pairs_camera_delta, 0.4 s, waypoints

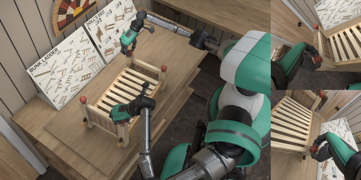R -34 -218 1507, 1 57 82, -75 54 -37, 26, tips 15 24 124, 24 65 125, 6 64 125, -10 40 63, -21 39 57. L -61 130 1180, 0 58 81, 97 19 -13, 24, tips 15 -24 124, 24 -63 125, 6 -63 125, -10 -40 61, -21 -40 55. Base. Camera 1320, 0 -58 -82

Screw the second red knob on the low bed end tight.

R: position x=+0 y=+2 z=+3 rotation rx=+0.4 ry=+25.3 rz=+36.3 grip=-14 thumb thumb_x=+3 thumb_y=+27 thumb_z=-8 index index_x=-2 index_y=-13 index_z=-4 middle middle_x=-1 middle_y=-14 middle_z=-6 ring ring_x=+0 ring_y=+1 ring_z=-5 little little_x=+0 little_y=+1 little_z=-4 | L: position x=+2 y=+1 z=+2 rotation rx=-0.1 ry=+25.4 rz=+36.2 grip=-14 thumb thumb_x=+2 thumb_y=-27 thumb_z=-8 index index_x=-3 index_y=+15 index_z=-5 middle middle_x=+0 middle_y=+13 middle_z=-5 ring ring_x=+0 ring_y=-1 ring_z=-4 little little_x=+0 little_y=-1 little_z=-3 | base forward=+0 left=+0 turn_left=+0.0
